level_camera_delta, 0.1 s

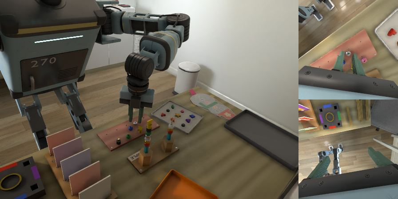R -455 234 370, 0 100 0, -74 0 -67, 110. L -6 472 590, 0 100 0, 99 0 -12, 23. Base. Camera 507, 5 55 84, 100 -9 0

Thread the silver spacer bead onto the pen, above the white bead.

R500500500 L500510499500500500500
